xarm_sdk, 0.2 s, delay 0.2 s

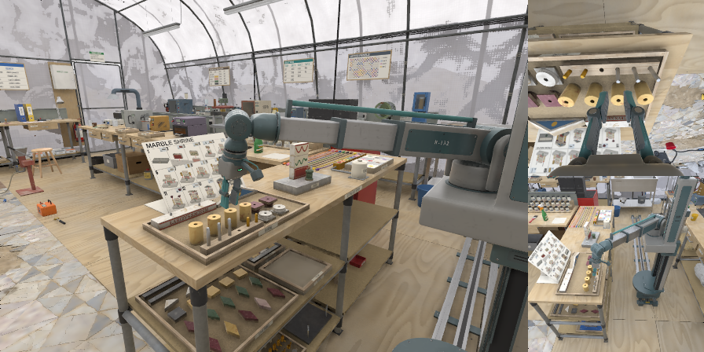R 576 566 1000, 20 0 -98, -1 100 0, 25. Base. Camera -16 1086 1294, 64 -72 -27, -75 -66 0
arm.set_servo_cartesian([576.0, 566.5, 1000.2, -179.7, 11.5, -179.2])
arm.set_gripper_position(220)
base.move(0.0, 0.0, 0.0)

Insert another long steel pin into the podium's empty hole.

arm.set_servo_cartesian([575.5, 570.9, 985.3, -180.0, 11.4, -179.1])
